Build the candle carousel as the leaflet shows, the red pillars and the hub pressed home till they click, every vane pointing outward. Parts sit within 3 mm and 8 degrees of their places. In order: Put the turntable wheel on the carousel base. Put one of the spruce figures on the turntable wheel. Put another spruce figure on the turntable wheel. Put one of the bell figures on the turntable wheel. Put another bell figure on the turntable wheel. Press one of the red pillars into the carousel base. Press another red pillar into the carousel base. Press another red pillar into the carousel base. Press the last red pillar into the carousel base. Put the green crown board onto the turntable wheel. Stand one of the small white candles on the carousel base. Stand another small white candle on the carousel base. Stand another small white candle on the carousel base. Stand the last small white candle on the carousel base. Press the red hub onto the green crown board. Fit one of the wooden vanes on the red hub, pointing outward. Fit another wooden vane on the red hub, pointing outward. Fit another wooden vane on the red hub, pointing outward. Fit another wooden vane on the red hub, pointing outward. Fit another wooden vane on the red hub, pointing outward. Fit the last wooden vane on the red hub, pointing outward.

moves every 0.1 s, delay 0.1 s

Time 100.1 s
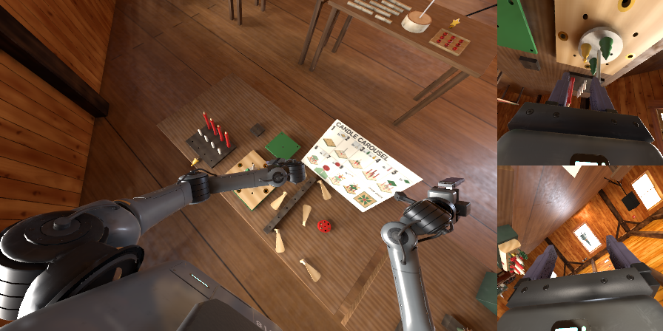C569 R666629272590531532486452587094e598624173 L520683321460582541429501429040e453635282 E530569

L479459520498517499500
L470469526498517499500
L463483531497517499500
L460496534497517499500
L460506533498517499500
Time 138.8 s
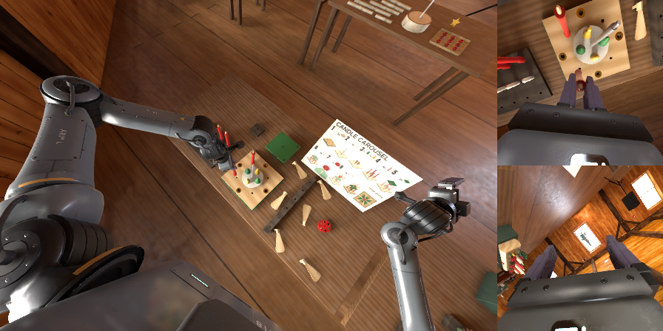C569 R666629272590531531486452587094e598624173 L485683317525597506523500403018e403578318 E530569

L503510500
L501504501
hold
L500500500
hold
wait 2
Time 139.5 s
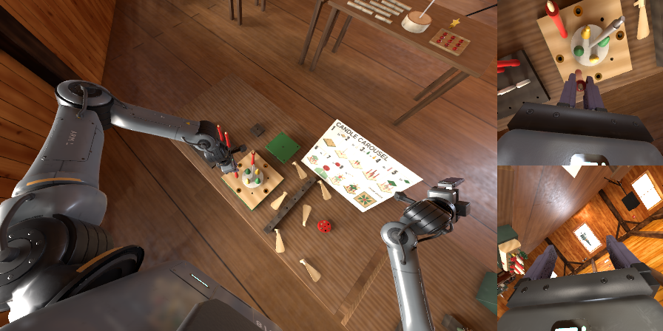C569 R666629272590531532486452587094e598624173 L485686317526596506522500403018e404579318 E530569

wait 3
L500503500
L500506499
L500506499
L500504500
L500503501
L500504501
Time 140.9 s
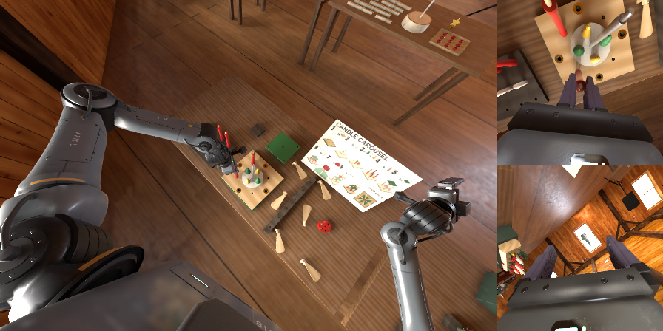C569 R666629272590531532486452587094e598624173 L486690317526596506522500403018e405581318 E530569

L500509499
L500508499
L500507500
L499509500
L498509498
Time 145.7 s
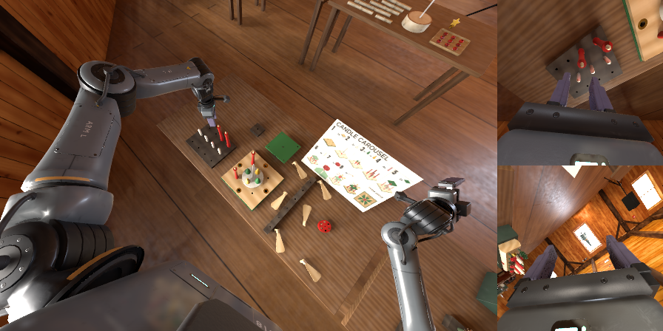C569 R666629272590531532486452587094e598624173 L456678379500600500498500400037e421572323 E530569

L513514500
L513521499
L508525500
L503526500
L501523500
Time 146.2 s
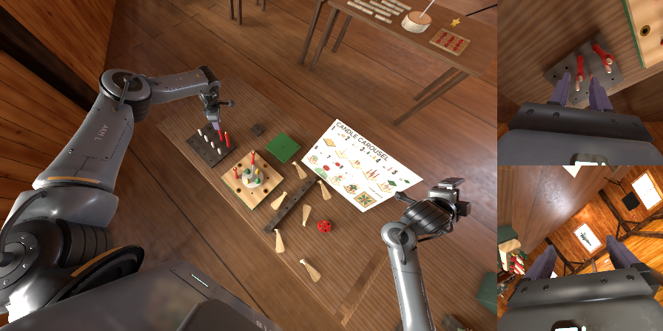C569 R666629272590531531486452587094e598624173 L461689378500600500498500400037e430580323 E530569

L500516500
L500509500
L500504500
hold
hold
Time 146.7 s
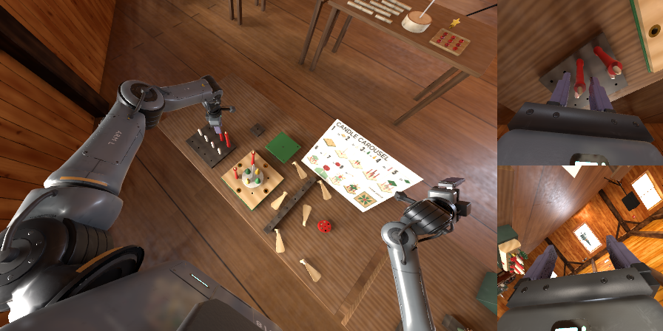C569 R666629272590531532486452587094e598624173 L461694378500600500498500400037e432583322 E530569

hold
hold
L500500500500499500463
hold
hold
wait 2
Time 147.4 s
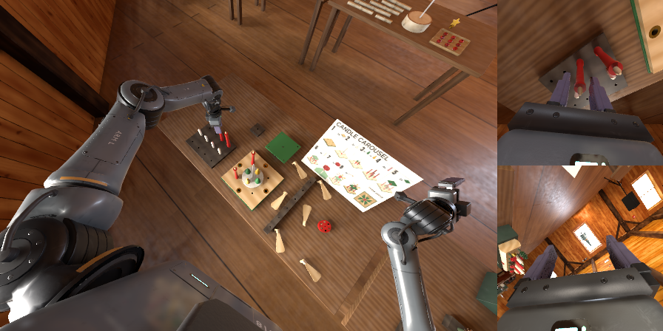C569 R666629272590531532486452587094e598624173 L461694378500600500499500400026e432583322 E530569

hold
hold
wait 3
L500490500
L500477500500501501500
L499464501500503500500
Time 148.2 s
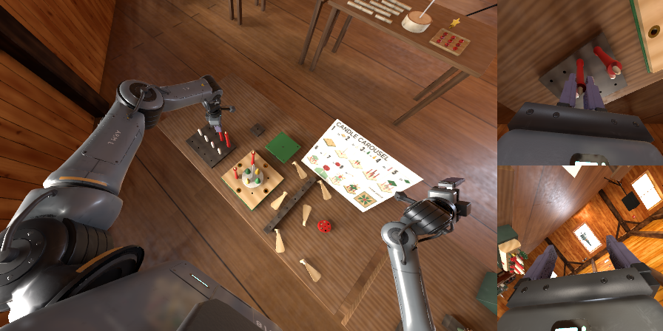C569 R666629272590531532486452587094e598624173 L461689378500600500499500400018e430580323 E530569

L500455501500506500500
L502450500500508500500
L506449498499509500500
L515452496499509500500
L525458495499509500500
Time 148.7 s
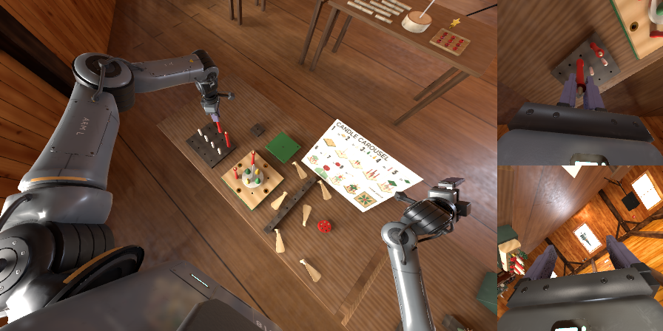C569 R666629272590531532486452587094e598624173 L463665378500600500486501401018e422563324 E530569

L538472492499509501500e522482502
L546487490500509501500e534490501
L550501490500509500500
L550511490500509499500
L548517487500509500500
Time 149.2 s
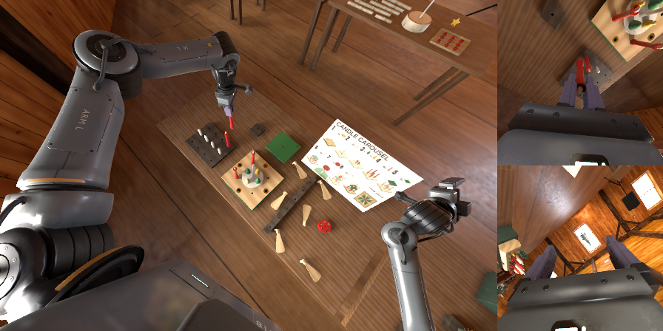C569 R666629272590531531486452587094e599624173 L486656373500600500469500405018e440560324 E530569

L546519483500509500500
L544520479500510500500
L541521474500510499500
L535521469500509499500
L531521464500509500500
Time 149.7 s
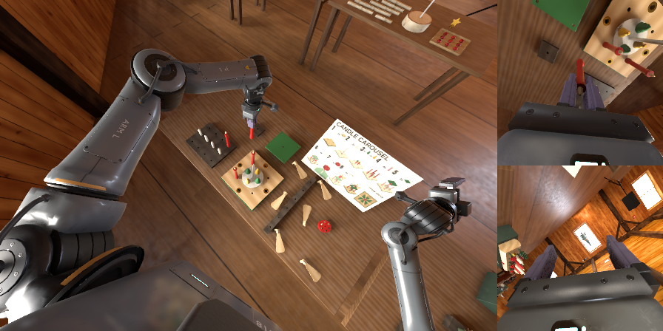C569 R666629272590531531486452587094e599624173 L510667361500600500452500412018e457566321 E530569

L526520459500509500500
L521519456500509500500
L517519455500509500500
L515519454500509500500
L514518453500509500500
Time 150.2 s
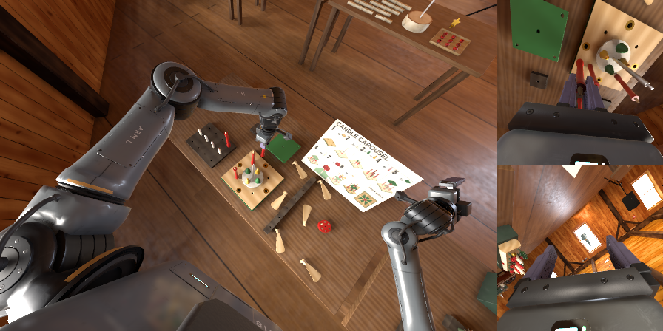C569 R666629272590531532486452587094e599624173 L522678338500600500437500422018e462571319 E530569

L513517454499509499500
L511514462499507499500
L508511472500505500500
L506507482500503500500
L503504490
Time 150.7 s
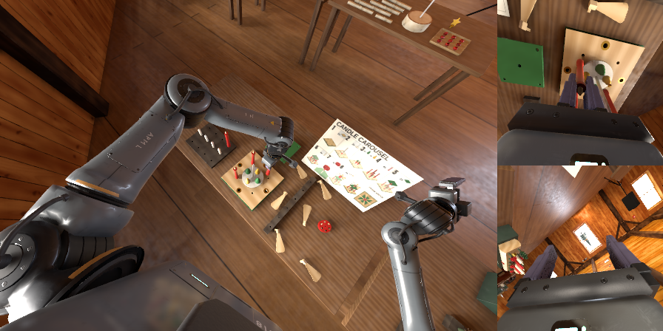C569 R666629272590531532486452587094e599624173 L528686317500600500428500431018e466575316 E530569

L501502496
hold
hold
hold
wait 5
L501503500
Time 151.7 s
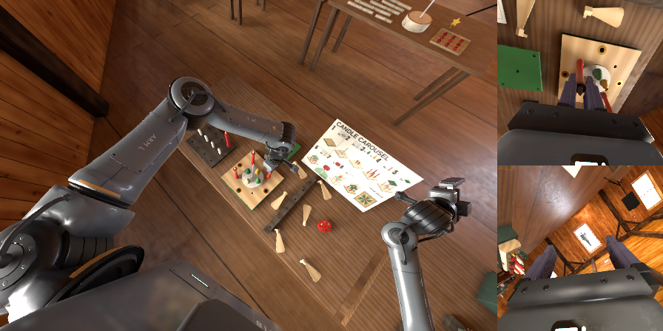C569 R666629272590531532486452587094e599624173 L528686316500600500427500431018e467576316 E530569

L501505500
L501505500
L500504500
L500504500
L500504500
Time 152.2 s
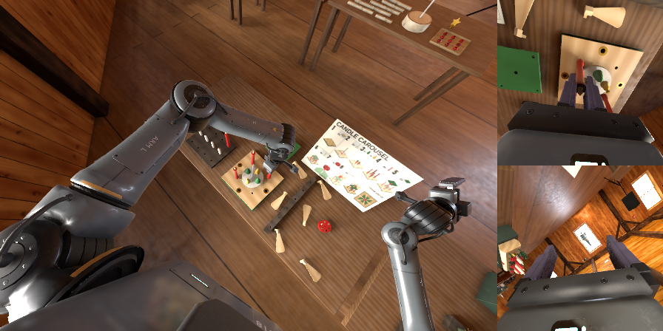C569 R666629272590531532486452587094e599624173 L529689316500600499427500431018e468578315 E530569

hold
hold
hold
L500504500
L500507500
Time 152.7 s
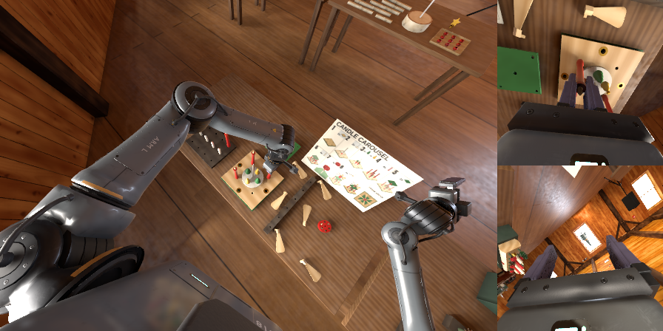C569 R666629272590531532486452587094e599624173 L529690316500600499427500431018e468578315 E530569

L500508500
L500508500
L500507500
L499509499
hold
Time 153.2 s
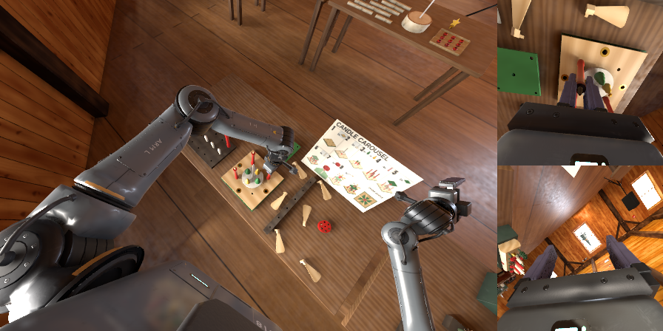C569 R666629272590531532486452587094e598624173 L529693316500600499427500431019e469580314 E530569

hold
hold
L499504499
L499502499
L499500499
L500498500
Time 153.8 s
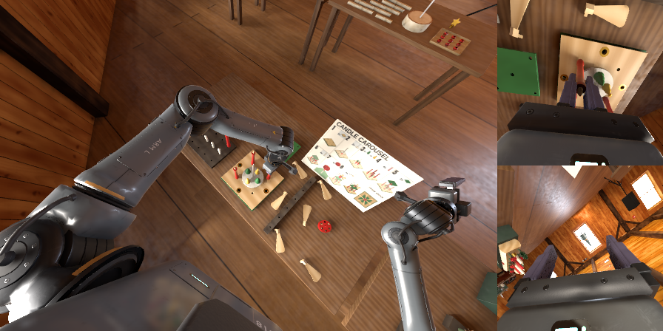C569 R666629272590531532486452587094e599624173 L529693316500600500427500431018e468580315 E530569

hold
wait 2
L501499500500501501519
hold
L501500500500500500500
hold
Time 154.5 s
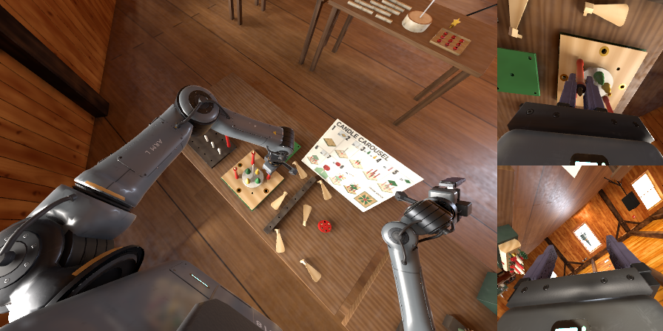C569 R666629272590531532486452587094e599624173 L529693316500600500427500432018e469580314 E530569

hold
L500500500
hold
hold
hold
L500489500
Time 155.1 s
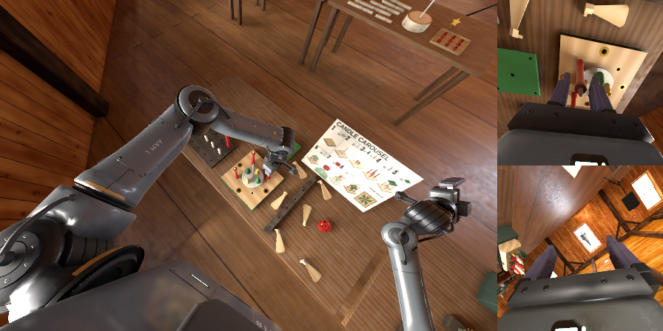C569 R666629272590531532486452587094e599624173 L529693316500600500427500432037e469580314 E530569

L499478500
L498468502500499500500
L495465505500498500500
L486474513500495500500
L475487522499493500500
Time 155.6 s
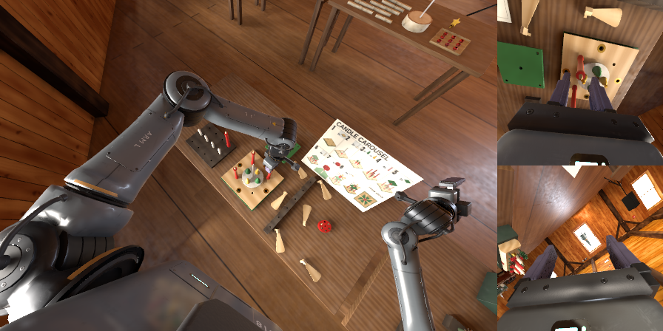C569 R666629272590531532486452587094e598624173 L527678317500600500429500430037e462570319 E530569

L466495529499491500500
L462499534500490500500
L460501535500490501500
L460501536500489501500
L460501536500489500500
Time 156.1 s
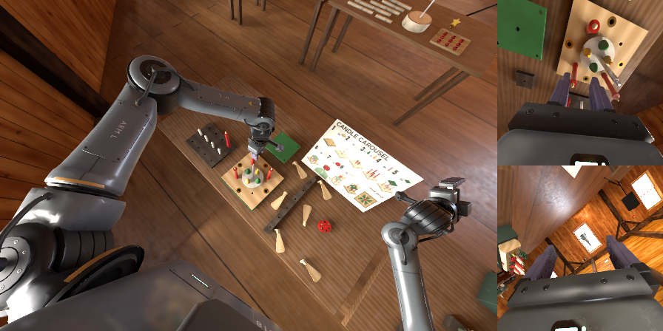C569 R666629272590531532486452587094e599624173 L508677335500600499443499418037e444569323 E530569

L460501535500489500500
L460501536500489500500
L460501536500490500500
L460501535500490500500
L462501534500490500500
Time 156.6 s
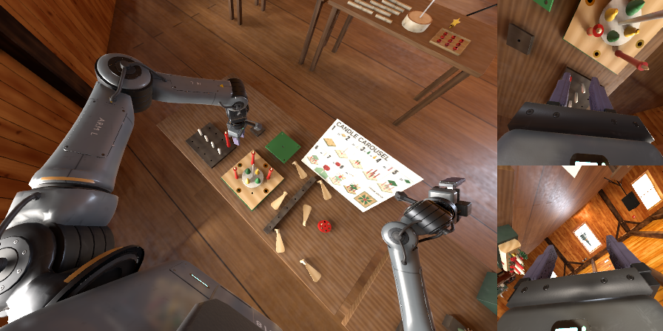C569 R666629272590531532486452587094e599624173 L483677357500600499463499407037e429569324 E530569

L468500528500491500500e488497498
L475500522501493500500
L485500515
L491501507500499500500
L496500503
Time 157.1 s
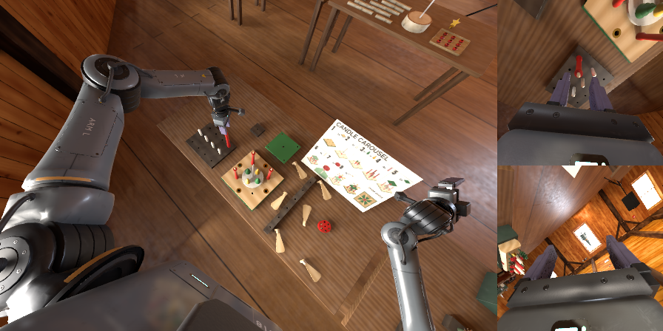C569 R666629272590531532486452587094e598624173 L472678367501600500472500404037e425569324 E530569

hold
hold
hold
hold
L502508500
L502517500500500501500
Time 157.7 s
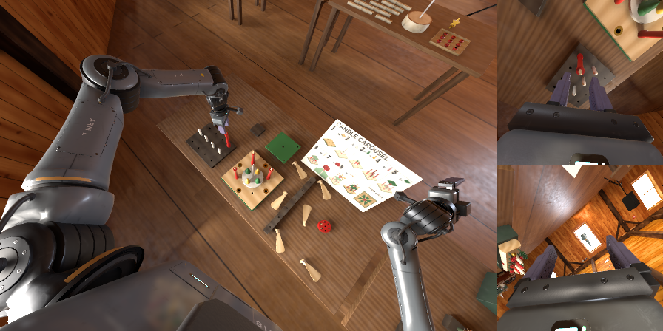C569 R666629272590531532486452587094e598624173 L471679368501600500473500404037e426570324 E530569

L501523499
L501526499
L500524500501500500500
L500520500
L500514500
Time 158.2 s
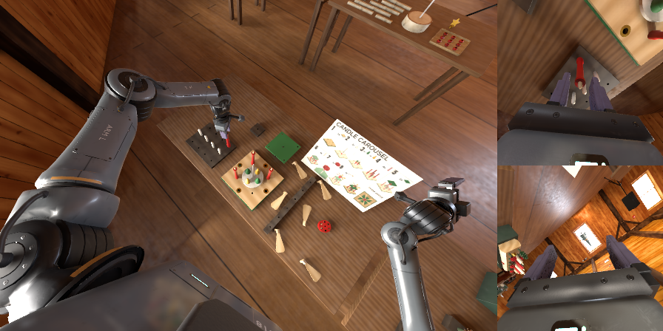C569 R666629272590531532486452587094e598624173 L472692368500600500473500404037e431578323 E530569

L500508500
L500503501
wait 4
L500500500500500500462
hold
hold
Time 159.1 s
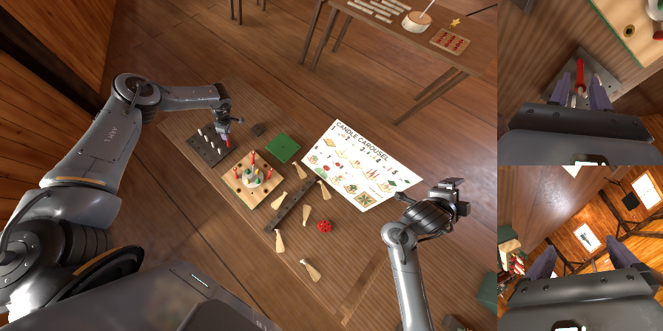C569 R666629272590531532486452587094e598624173 L472694368500600500473500404037e432579323 E530569

hold
hold
hold
hold
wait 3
L500489500
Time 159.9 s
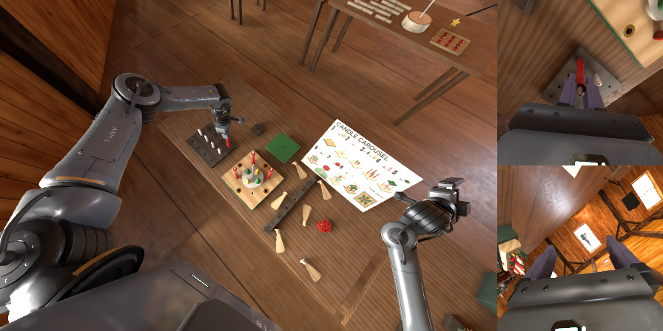C569 R666629272590531532486452587094e598624173 L472694368500600500472500404018e432579323 E530569

L500478498
L504471492500502500500
L509471482499505500500
L515476469499507500500
L520482458500508500500
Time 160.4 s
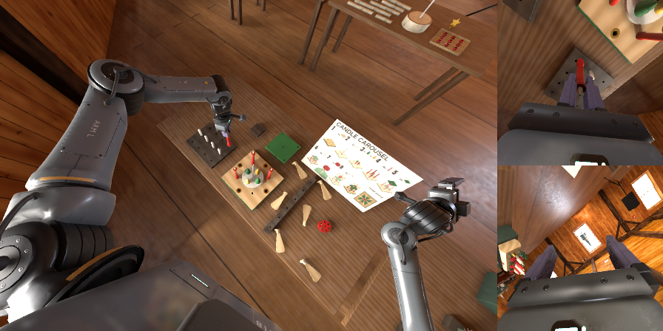C569 R666629272590531532486452587094e598624173 L475680360500600500466500406018e425570324 E530569

L522485453500508500500
L523485453499508500500
L523485454499508500500
L523485454500509500500
L522485453500509500500
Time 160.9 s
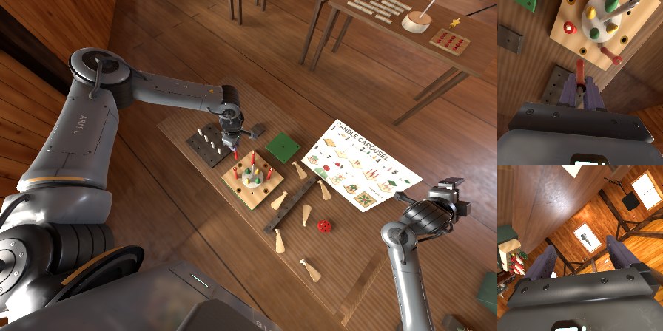C569 R666629272590531532486452587094e598624173 L488672334500600501452501413018e425565324 E530569

L523485453499508500500e517491501
L523486453499508500500
L523490453500509500500
L522499452500509500500
L521510455499508500500
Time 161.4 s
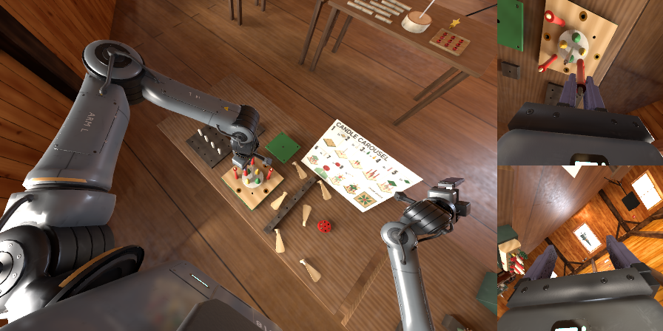C569 R666629272590531531486452587094e598624173 L500666307500600501438501422018e437563324 E530569

L518526463499508500500
L513538474500508500500
L507538485500507500500
L504532493500505500500
L501521498500503499500
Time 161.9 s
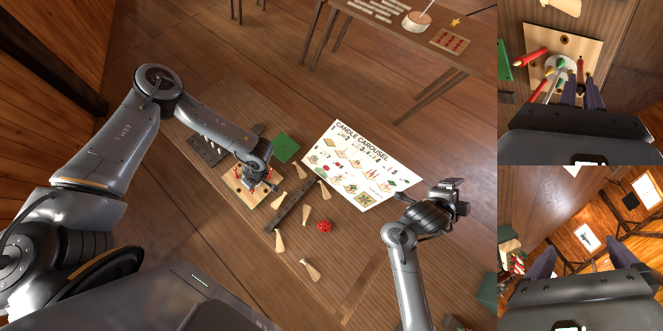C569 R666629272590531531486452587094e598624173 L506684294500600500428500431018e450575322 E530569

L500511500
L499505501
hold
hold
hold
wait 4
